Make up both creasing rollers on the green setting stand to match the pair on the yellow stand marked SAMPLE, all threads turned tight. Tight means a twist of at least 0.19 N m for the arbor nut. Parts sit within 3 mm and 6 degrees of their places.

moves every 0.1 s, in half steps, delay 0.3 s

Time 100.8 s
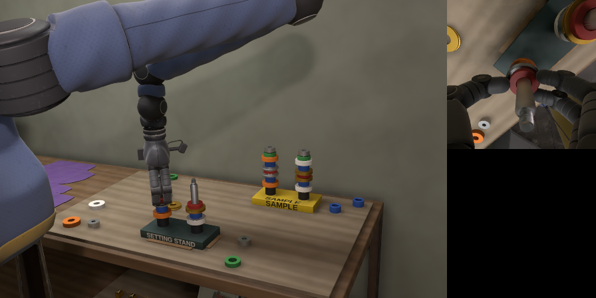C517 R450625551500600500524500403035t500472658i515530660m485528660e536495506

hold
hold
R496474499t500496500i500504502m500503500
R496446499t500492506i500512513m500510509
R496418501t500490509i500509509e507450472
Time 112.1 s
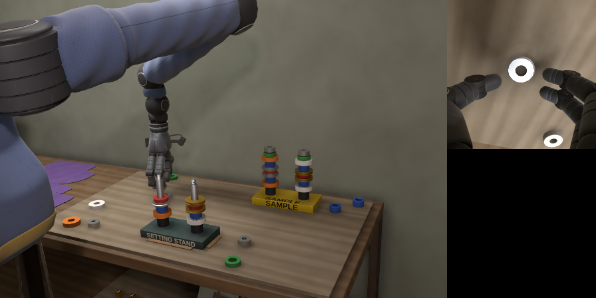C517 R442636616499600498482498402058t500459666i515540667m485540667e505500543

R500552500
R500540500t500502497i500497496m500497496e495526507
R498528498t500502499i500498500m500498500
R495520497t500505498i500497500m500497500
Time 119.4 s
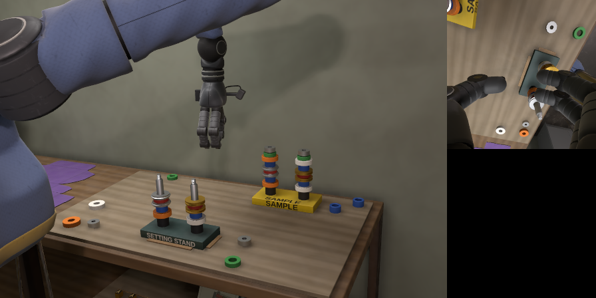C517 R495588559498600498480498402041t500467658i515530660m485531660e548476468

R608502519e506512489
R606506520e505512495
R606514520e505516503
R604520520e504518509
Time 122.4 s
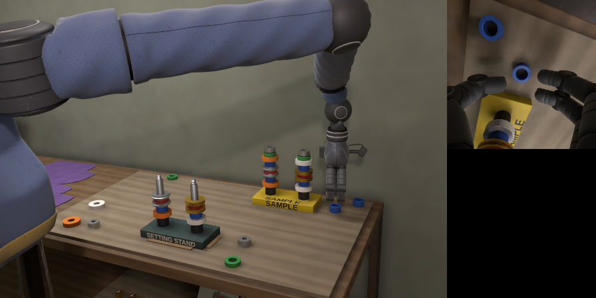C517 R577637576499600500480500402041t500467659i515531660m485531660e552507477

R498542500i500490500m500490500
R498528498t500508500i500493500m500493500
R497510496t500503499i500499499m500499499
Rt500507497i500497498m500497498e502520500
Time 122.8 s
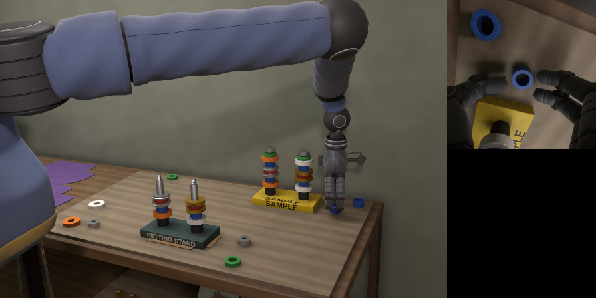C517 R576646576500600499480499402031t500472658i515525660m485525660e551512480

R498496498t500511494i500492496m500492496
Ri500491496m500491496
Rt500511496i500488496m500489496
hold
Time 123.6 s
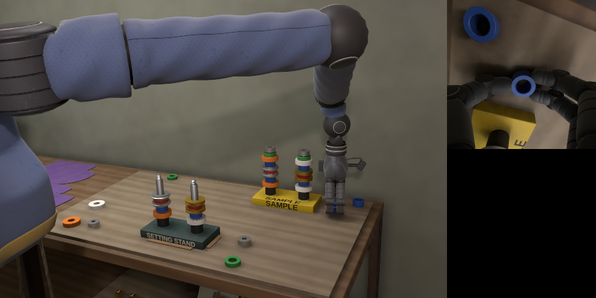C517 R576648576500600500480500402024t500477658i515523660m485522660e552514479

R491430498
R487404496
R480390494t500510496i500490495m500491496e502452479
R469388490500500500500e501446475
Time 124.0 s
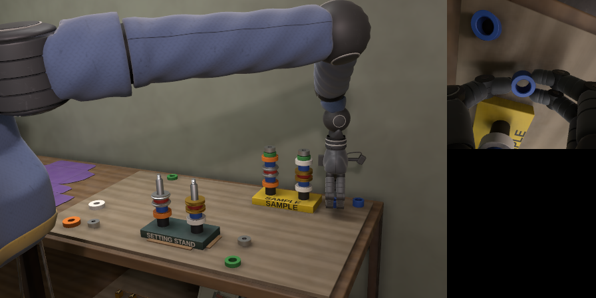C517 R576640576500600500480500402024t500477658i515523660m485522660e552510476

R458394486
R447398482
R437408480
R424416476498498502500
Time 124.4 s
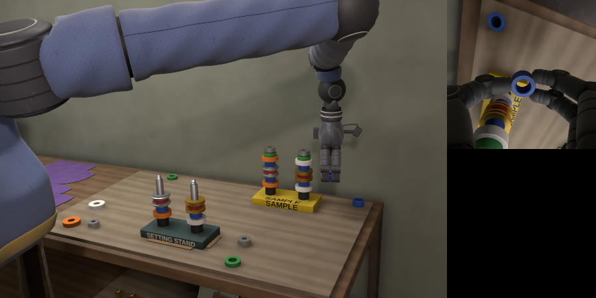C517 R570617574501600501480501402024t500477658i515523660m485522660e554499468

R415426472
R408436469e500476478
R402448466e496464480
R397458465e489444486
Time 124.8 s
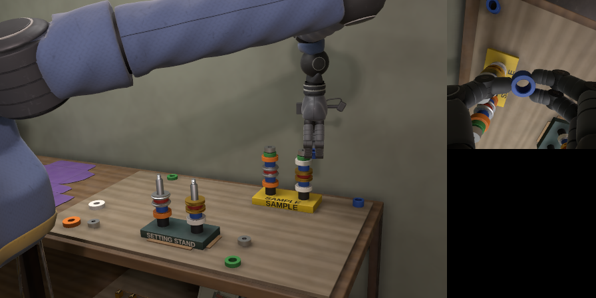C517 R555599568501600501481502402024t500477658i515523660m485522660e554493460

R393468464e488446490
R391474462e492466491
R392484460
R390492461498498502500
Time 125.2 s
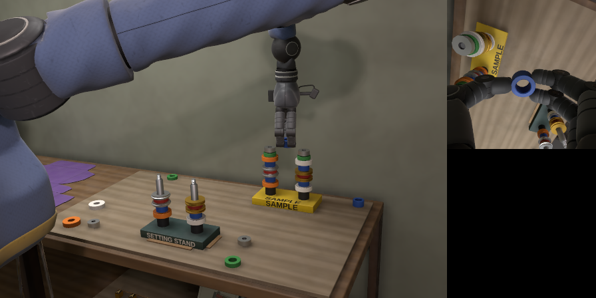C517 R534590561502600501481502402024t500477658i515523660m485522660e553482455

R390500461
R390504461e496498513
R391510462e496496519
R391516462e495500525
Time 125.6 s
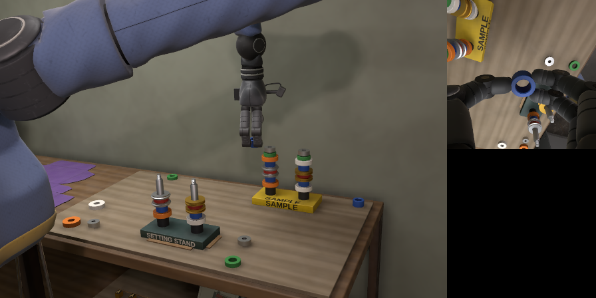C517 R511588552502600501482501402024t500477658i515523660m485522660e552480454

R393526462e496502529
R395534462
R413540470
R438546478
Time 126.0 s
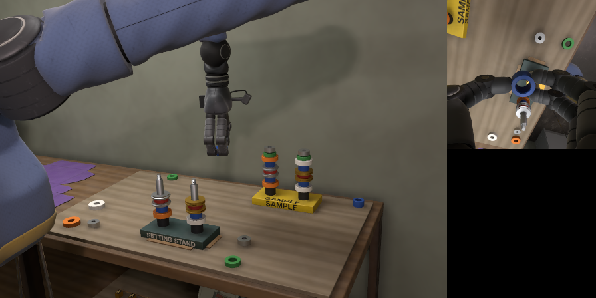C517 R489592544502600501482501402024t500477658i515523660m485522660e551478461

R465536487
R484516493
hold
hold
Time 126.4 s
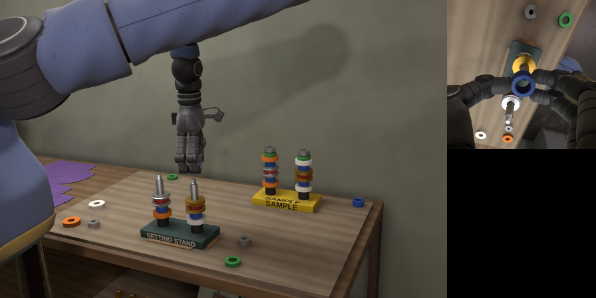C517 R475602539501600500482501402024t500477658i515523660m485522660e549481470

hold
hold
R500510500
R500524500
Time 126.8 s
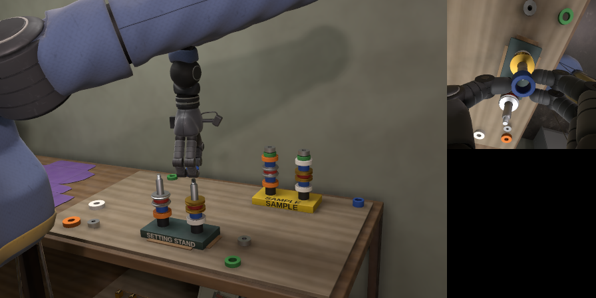C517 R475602539501600500482501402024t500477658i515523660m485522660e549481470

R500530500
R498532500500500500500t500508497i500491495m500492496e503518505
R496540499t500506498i500492496m500493497
R498546500t500505499i500493497m500494498
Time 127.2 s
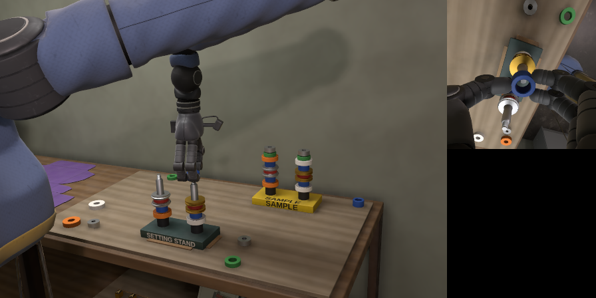C517 R475607539500600500482500402024t500477658i515523660m485522660e550484471

R498544500t500504499
R498530500t500503499i500495497m500495498
R498514500t500501499i500498499m500498499
R498504500t500499500i500501500m500501500
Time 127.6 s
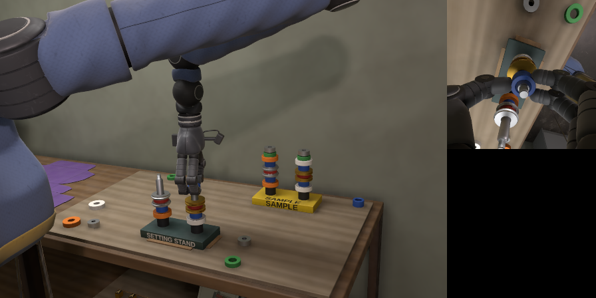C517 R475616539500600500482500402024t500476658i515523660m485523660e550489474

Rt500498500i500502500m500502500
Rt500497500i500503500m500503500
hold
hold
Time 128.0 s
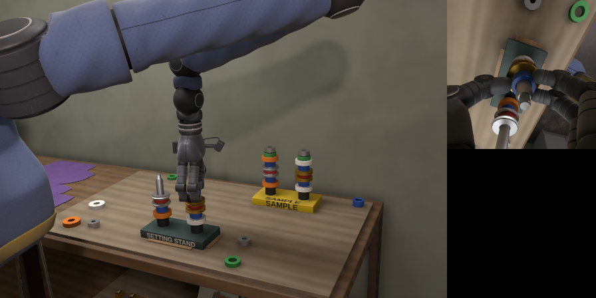C517 R475619539500600500482500402027t500475658i515525660m485524660e550491475

hold
hold
hold
R495496497t500499500
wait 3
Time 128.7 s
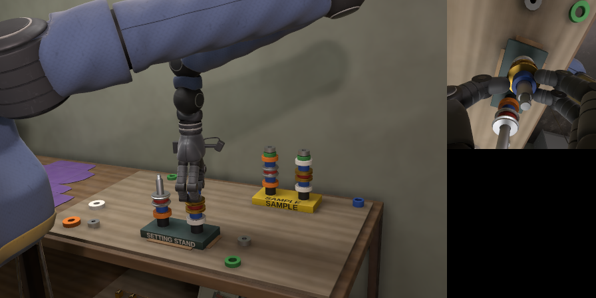C517 R475619539500600500482500402031t500473658i515527660m485526660e550491474

R498468498t500496500i500504500m500504500e498480488
R498438500m500505500
R496416501m500504500
R500410500t500498501
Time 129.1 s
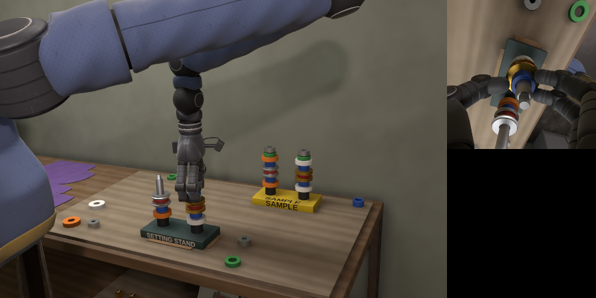C517 R475616539500600500482500402034t500471658i515528660m485527660e550489474

R520428508498498500500
R544456518498496500500e503484465
R573474526498496500500
R592480535500494500500
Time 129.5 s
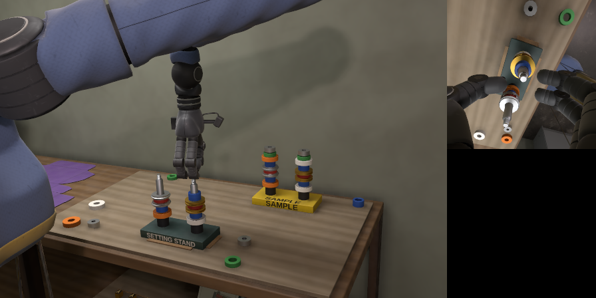C517 R477599539500600500482500402041t500467659i515531660m485531660e550481467

R603484537500492498500
R605488536500492498500e507506472
R601492537502492498500e504504481
R602494539502490498500e504508489
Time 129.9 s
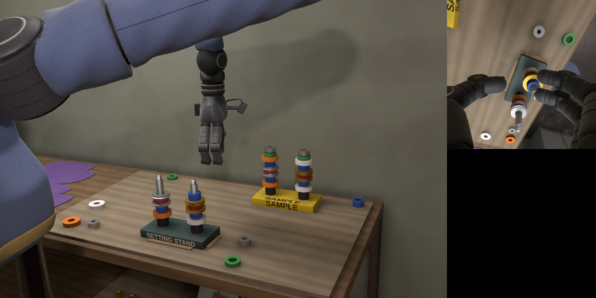C517 R496595547499600499487499401041t500467659i515531660m485531660e552481459

R603496539502490498500e503510495
R605502538502490498500e501508504
R605504536502490498500
R603506537501490496500
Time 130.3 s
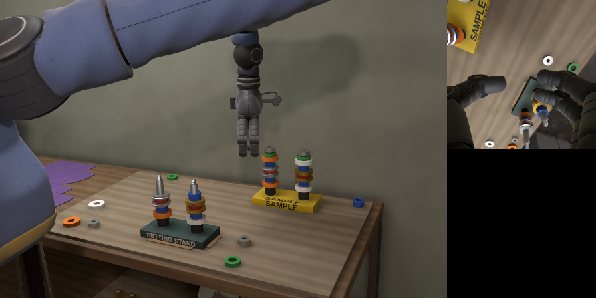C517 R519594556499600499494499400041t500467659i515531660m485531660e553482456

R603510537501490496500
R601514537502488498500
R603518537502488498500e494508540
R603524537501488496500e491508547
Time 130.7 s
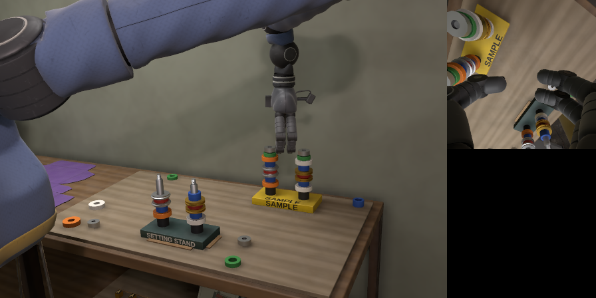C517 R542596564499600499502499400041t500467659i515531660m485531660e552483459

R599528537501490496500e490514553
R597536536502490498500e490524561
R592544533502490498500
R590552531501490496500
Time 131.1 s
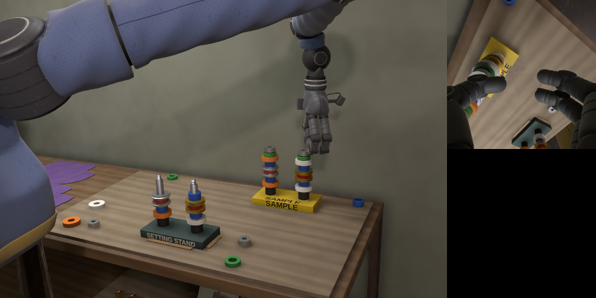C517 R565601573499600499510499401041t500467659i515531660m485531660e551485468

R583564528501492496500
R571574527501492496500
R557586521503492495500
R544594516504492497500
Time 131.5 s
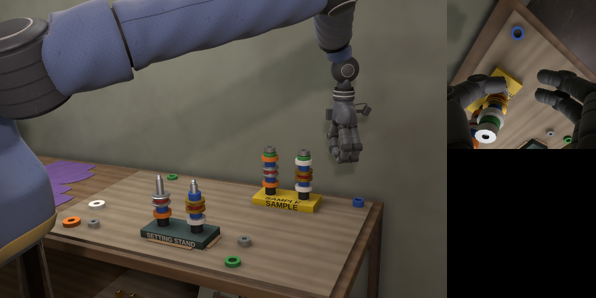C517 R585613580498600499518499402041t500467659i515531660m485531660e548492483

R526586507502494498500e490578543
R509568502e498574523
R500538498e500550510
R495512497e498526509
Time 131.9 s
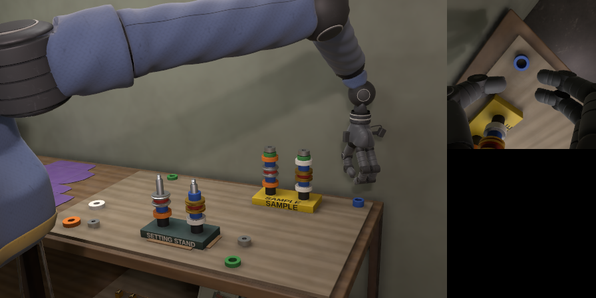C517 R596632584498600499523499403041t500467659i515531660m485531660e545506493

Re498516509
hold
hold
hold
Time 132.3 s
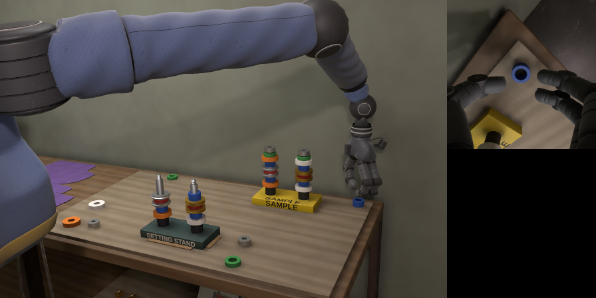C517 R596637584500600500523500403041t500467659i515531660m485531660e546511493

R498498500
hold
hold
hold
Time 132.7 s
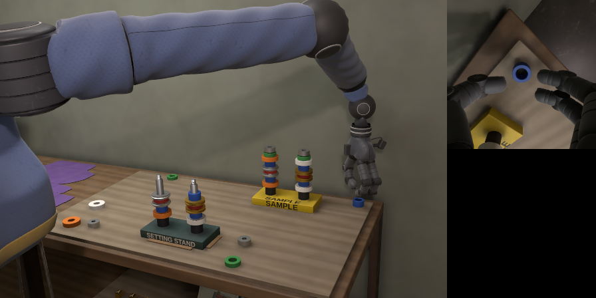C517 R596638584500600500523500403041t500467659i515531660m485531660e546511493

R496520499e497534515
R496542499t500506500i500496500m500496500e495556517
R495548497500500498500t500507500i500495500m500490500e493554518
R496534501t500510500i500492500m500489500
R496518499t500500499i500499500m500500499
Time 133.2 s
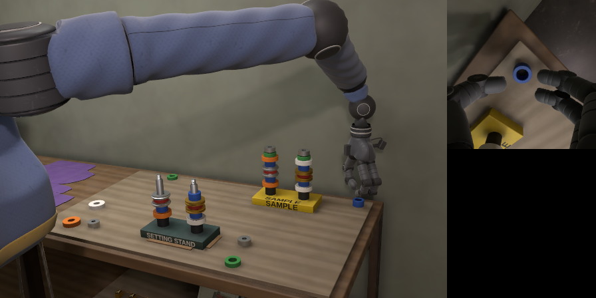C517 R596641584500600500523500403041t500467659i515531660m485531660e545516494

R495506497502498500500t500504497i500496498m500499498
R497494496t500508495i500493497m500495497
Rt500509496i500492497
R498496498t500506498i500493498
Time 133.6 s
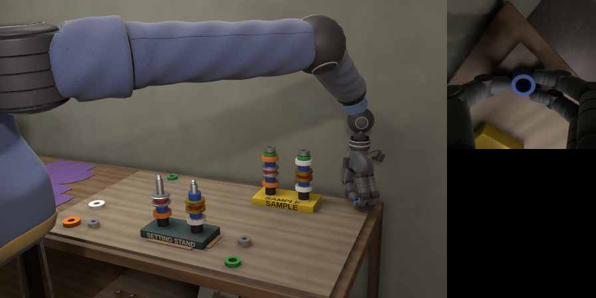C517 R596648585500600500523500403028t500474659i515525660m485524660e545519494

Rt500507498i500492497m500495498
Rm500494498
R498490498t500508497i500491497m500493498
R497482496t500509497i500490497
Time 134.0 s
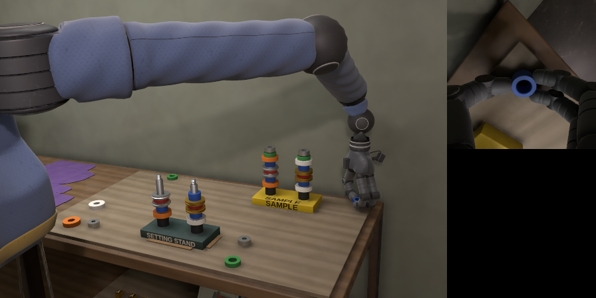C517 R596648585500600500524500403024t500477657i515524660m485522659e546519494

R495466497i500490496m500492497
R496444499t500510496i500489496
R491418498
R483396495
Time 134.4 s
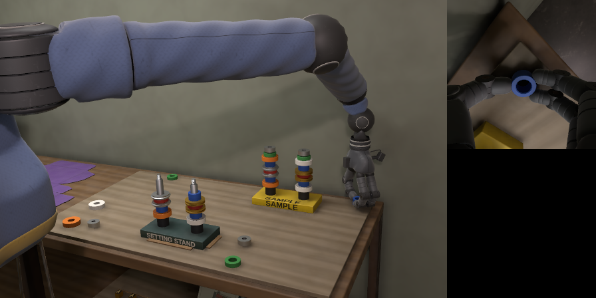C517 R596646584500600500524500403023t500477658i515524660m485522659e546517493

R466390492
R449398490i500488494m500491496
R432408485
R421418483i500489495
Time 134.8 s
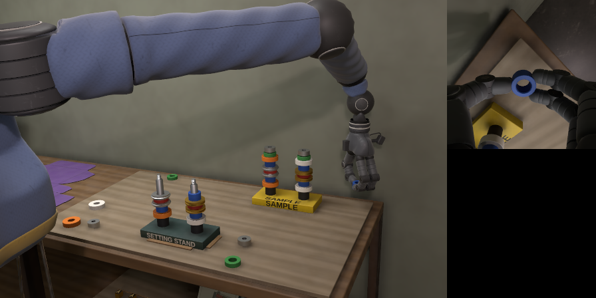C517 R594628584501600501524501403023t500477658i515524660m485522659e549506486

R411428481e504462471
R404436480
R398444479
R398452477e498464480
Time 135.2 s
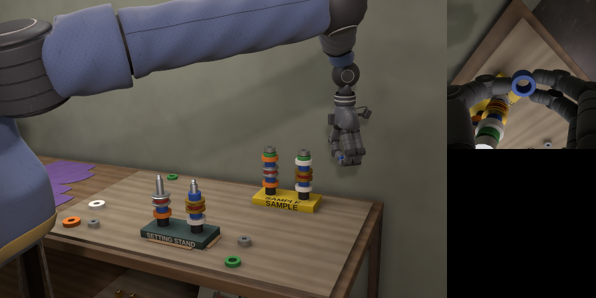C517 R579609581501600501524501403023t500477658i515523660m485522659e551496475

R393458476e495460485
R389460477e497474486
R387466475e499482486
R389472475e493468495
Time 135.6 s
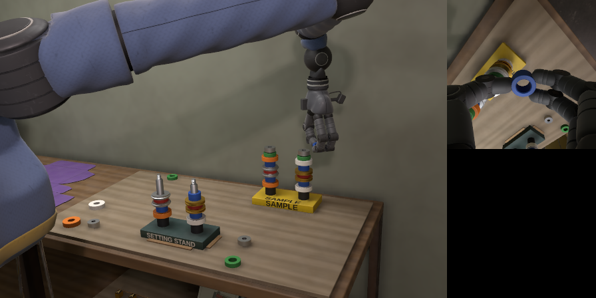C517 R558598576502600501524501403023t500477658i515523660m485522659e552487467

R389476475e492468500
R385478476e493480505
R385482474e495490507
R387486475e494492511
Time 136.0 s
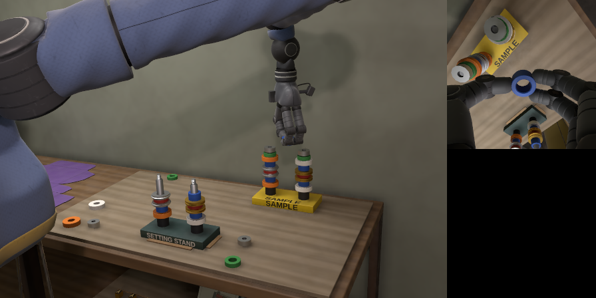C517 R535592570502600501524501403023t500477658i515523660m485522659e551481464

R387488475e493494518
R385492476e494496522
R383494474e491494528
R383498474e488492533
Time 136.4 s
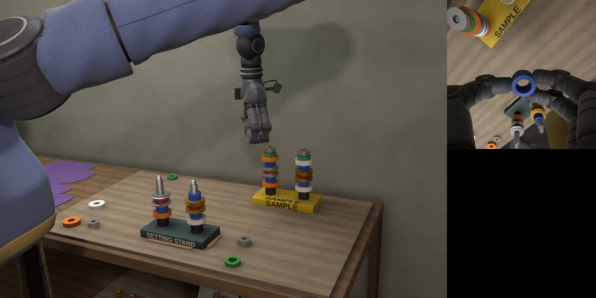C517 R511588565502600501524501403023t500477658i515523660m485522659e549477467

R385502476e485494540
R385506474e483496546
R387510475e483498550
R385518476498498502500e478500562
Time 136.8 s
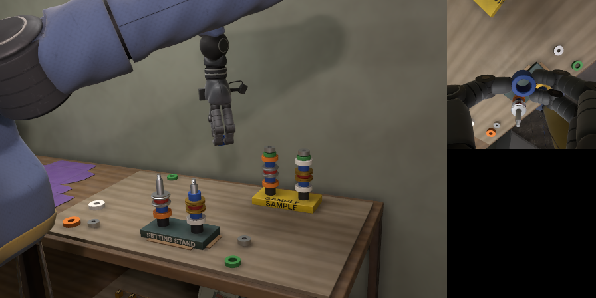C517 R487588559502600501524501403023t500477658i515523660m485522659e546474475

R389530475e476506566
R398538477e475516568
R426546484e483528556
R455550489e495534536
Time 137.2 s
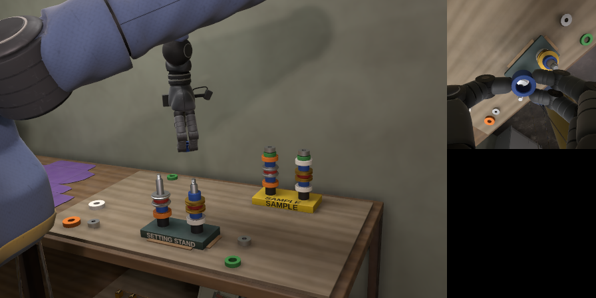C517 R463592554501600501525500403023t500477658i515523660m485522659e539473489

R480532492t500509497
R493508497
R496498499
hold
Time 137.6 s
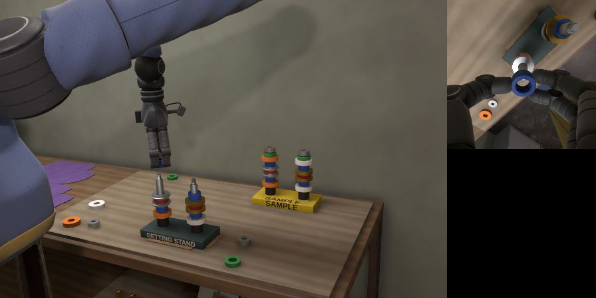C517 R450602551501600500525500403023t500477658i515523660m485522659e536477499

hold
hold
R496510499
R498524498
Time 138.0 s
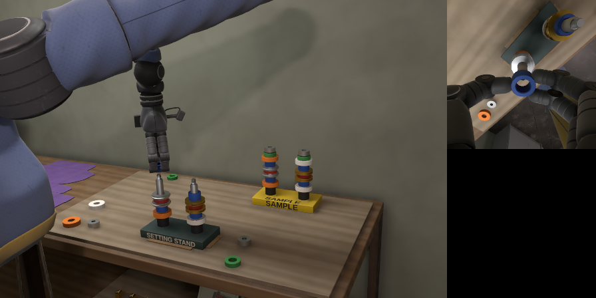C517 R450602551500600500525500403023t500477658i515523660m485521659e536478499

R498530498
R498532498t500508497i500490495m500493496
R498542498t500506498i500492496m500494497
R498548498t500505498m500495497e504532509
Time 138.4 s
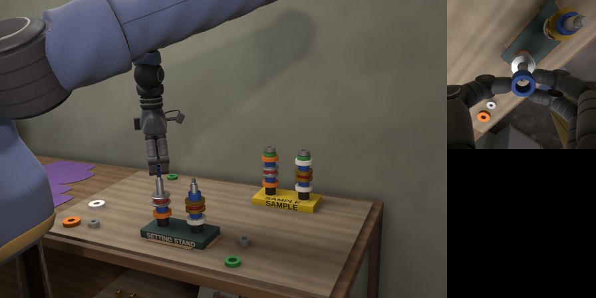C517 R450606551500600500525500403023t500477658i515523660m485521659e536481501

R498544500t500504499i500493497m500496498
R496528501t500503499i500495497m500497498
R498514500t500501499i500498499m500499499
R498506498t500499500i500501500m500501500
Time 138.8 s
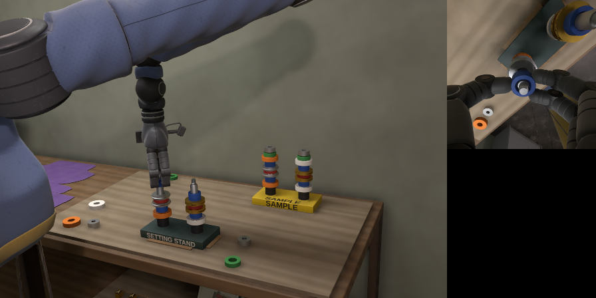C517 R450616551500600500525500403024t500477658i515523660m485522659e536487504

Rt500498500i500502500m500502500
Rt500497500i500503500m500503500
hold
hold
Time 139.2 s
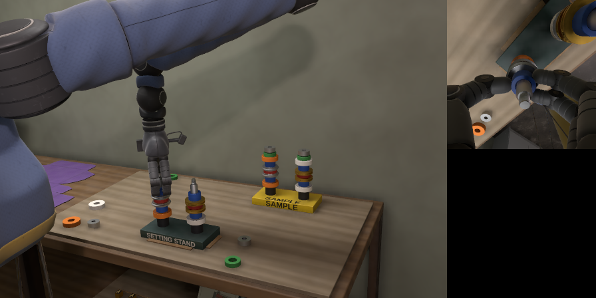C517 R450619551500600500525500403026t500475659i515525660m485523659e536489505

Rt500499500m500501501
Rt500499500m500501501
R498484500t500492501i500507500m500508501
R498460500t500489506i500514509m500514509
R496434499t500488509m500513510
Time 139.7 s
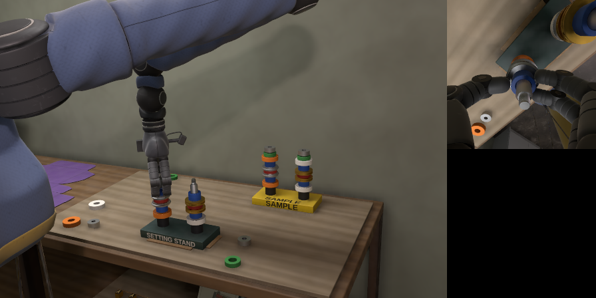C517 R450619551500600500525500403032t500473658i515527660m485526660e536489504

R496412499t500493507m500508507e502446469
R491414504i500502502e497444476
R478436514t500498501e487460498
R460466532t500497501e474478532
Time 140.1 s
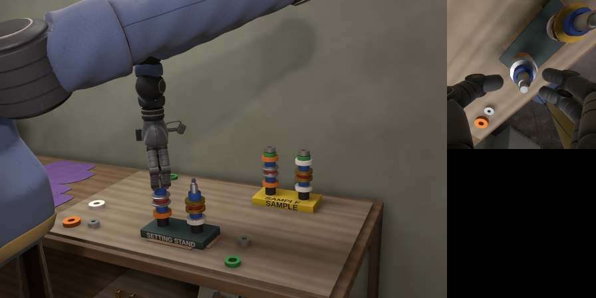C517 R450606551500600501525501403059t500460667i515541669m485540669e536481500

R437496551t500500499e458496567
R423516562e444508589
R421526563t500501500e442516587
R422530560t500499501e445522580
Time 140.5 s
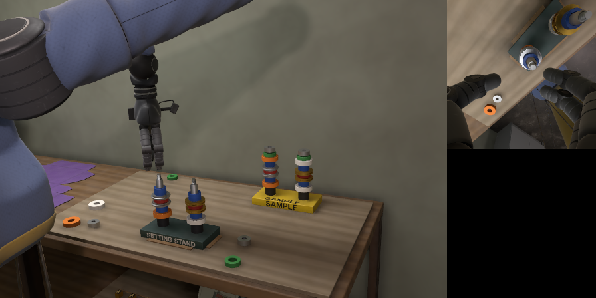C517 R442598557500600500525500403061t500457668i515541670m485541670e529474508

R424534558e442528579
R426536557e441532575
R424540560e439536571
R424542560e436538568
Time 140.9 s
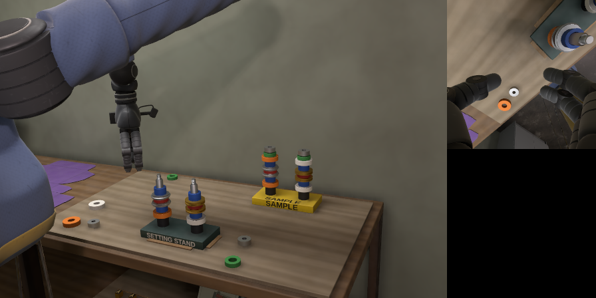C517 R425605571501600499525499403061t500458668i515541670m485541670e514478527

R426544557e437540563
R428546557e436542559
R429552555e436546556
R431554554e437548551
